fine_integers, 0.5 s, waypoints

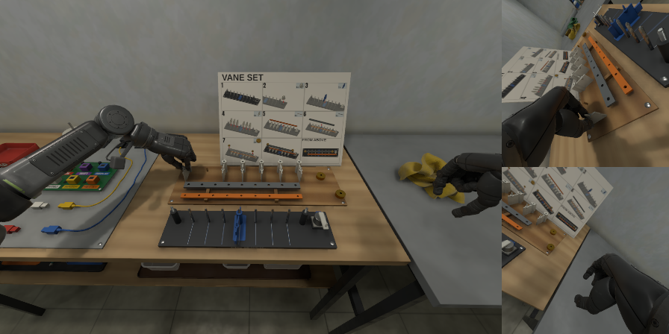R 399 -382 973, 0 -1 -100, 100 -1 0, 21, tips 15 21 124, 15 72 125, 6 43 74, -10 40 66, -21 39 59. L 617 204 860, 26 -6 -96, -9 99 -8, 0, tips 15 -38 125, 16 -52 126, 6 -43 74, -10 -40 66, -21 -39 60. Base. Head 0 32. Camera 169 -1 1265, 74 0 -67, 0 -100 0
39944,-38239,97262,22316,22049,-55,2148,1510,2117,12446,1488,7213,12542,623,4316,7362,-1011,4017,6607,-2116,3926,5935,61709,20389,86032,-1433,28754,-1022,0,1493,-3782,12497,1648,-5203,12574,648,-4332,7387,-1005,-4017,6585,-2112,-3913,5955,0,0,0,-4,5595

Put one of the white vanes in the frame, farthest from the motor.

39956,-38234,97261,22319,22051,-51,2128,1526,2076,12446,1478,7174,12538,613,4333,7392,-1017,4022,6626,-2103,3876,5925,61719,20440,88710,-1431,28759,-1016,0,1597,-5111,12031,1800,-4252,12159,649,-4339,6877,-1001,-4014,6085,-2024,-4017,5448,-19,23,1,-5,5593
